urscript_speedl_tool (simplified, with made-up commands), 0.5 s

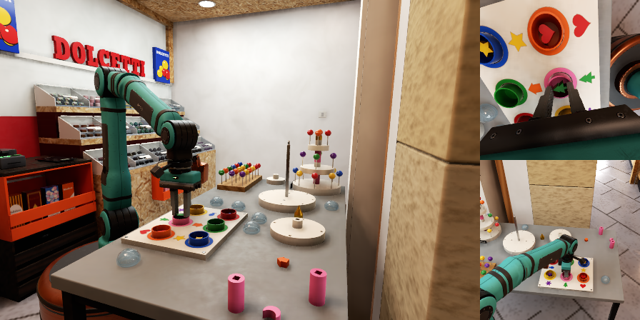R -169 275 782, 0 100 0, -94 0 33, 27. Camera 1101, 0 15 99, 100 -1 0

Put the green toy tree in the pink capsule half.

speedl(in_tool([0.000, -0.002, 0.001, 0.00, 0.00, 0.00]), a=5)
rq_move(157)
